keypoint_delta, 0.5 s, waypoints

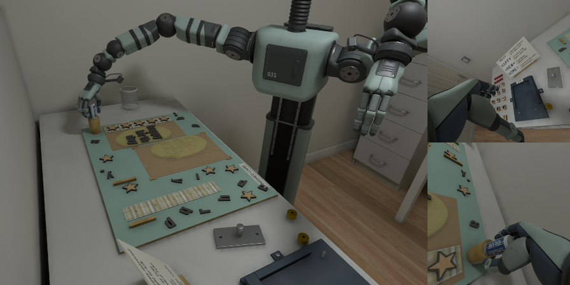R -451 489 1030, 0 100 0, -45 0 -89, 42, tips 13 12 105, 18 67 105, 3 67 105, -10 68 102. L 314 237 524, 0 100 0, 52 0 85, 81, tips 13 10 103, 18 -89 104, 3 -89 105, -11 -90 102. Base. Camera 584, 2 50 86, 100 -5 0

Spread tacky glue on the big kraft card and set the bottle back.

R501498500497501495504501507t500505500i500496500m500496500r500496500 B500500500
